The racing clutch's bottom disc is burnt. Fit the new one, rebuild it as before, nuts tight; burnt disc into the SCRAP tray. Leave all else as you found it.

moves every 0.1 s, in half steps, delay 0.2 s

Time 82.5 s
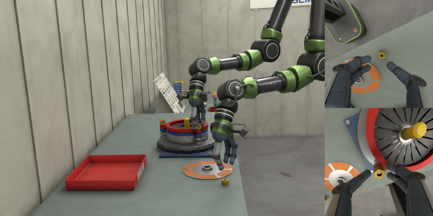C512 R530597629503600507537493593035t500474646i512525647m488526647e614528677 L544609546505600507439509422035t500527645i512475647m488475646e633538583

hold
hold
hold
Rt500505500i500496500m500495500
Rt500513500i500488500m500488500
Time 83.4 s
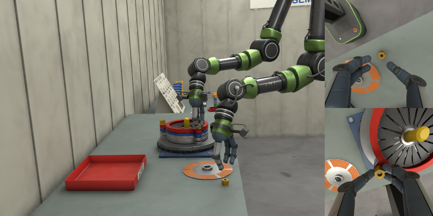C512 R530597629502600507532493595017t500483646i512517647m488517647e613528677 L544609546505600507439509422035t500527645i512475647m488475646e633538583

Rt500520491i500488494m500487494
Rt500528485i500482491m500480490
R502498502500492500500t500526486i500483492m500482491
R504498504500454500500i500482492m500481491
R504496504500410500500t500527485i500480491m500479490
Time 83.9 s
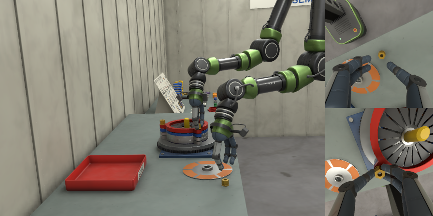C512 R530597629502600507532493595011t500486645i512513646m488514647e613528677 L544609546505600507439509422035t500527645i512475647m488475646e633538583

R504496504500374500500t500528484i500479490m500478489
R504496504498356500500t500529484m500478490
R504496506498350500500
R504496506498348498500
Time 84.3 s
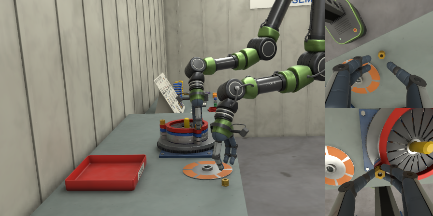C512 R530597629500600508495492600010t500486645i512513646m488514646e608525676 L544609546505600507439509422035t500527645i512475647m488475646e633538583

R504496506498348498500
R502496506500348498500
R503496508500348498500
R501496508500348498500
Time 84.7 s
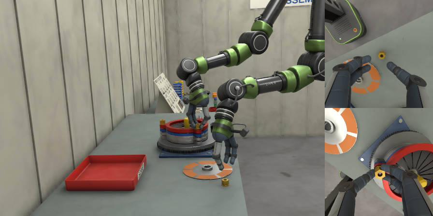C512 R531597629494600506431492572010t500486645i512513646m488514646e597517671 L544609546505600507439509422035t500527645i512475647m488475646e633538583

R500496506502348498500
R498496506502348498500
R498496506502348498500
R498496506502348500500
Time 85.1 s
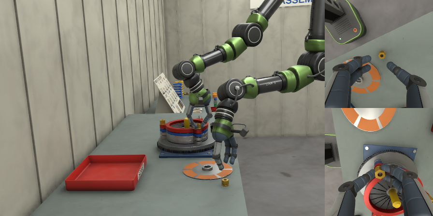C512 R531597629492600499401492487010t500486645i512513646m488513646e590509664 L544609546505600507439509422035t500527645i512475647m488475646e633538583

R498496504502346500500
R496496504502346502500
R496496502502346502500
R498496502502348502500
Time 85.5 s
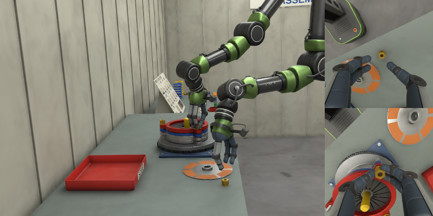C512 R531597630496600493443492418010t500486645i512513646m488513646e593509660 L544609546505600507439509422035t500527645i512475647m488475646e633538583

R498496500502348502500
R498496500502348502500
R498496498502346502500
R500496498500346504500
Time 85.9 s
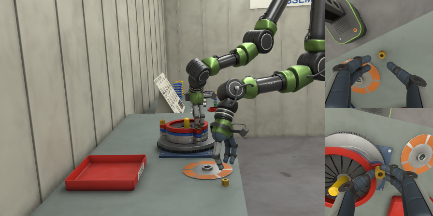C512 R530597630502600492522492403010t500486645i512513646m488514646e603519663 L544609546505600507439509422035t500527645i512475647m488475646e633538583

R502496498500346504500
R502496498500354504500
R502496500500394504500
R502496500
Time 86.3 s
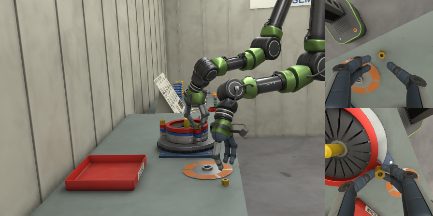C512 R530597630508600496587491451010t500486645i512513646m488514646e613526669 L544609546505600507439509422035t500527645i512475647m488475646e633538583

R502496500498474504500
hold
hold
hold
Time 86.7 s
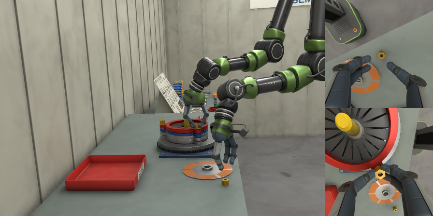C512 R529597630507600500600493494010t500486645i512513646m488514646e617529673 L544609546505600507439509422035t500527645i512475647m488475646e633538583

Rt500522489i500484493m500483492
Rt500508497i500495498m500494498
Rt500499500i500501500m500501500
Rt500498500i500502500m500502500
Rt500497500i500503500m500503500
R502498502t500497500i500504500m500504500
Rt500490500i500510500m500509500
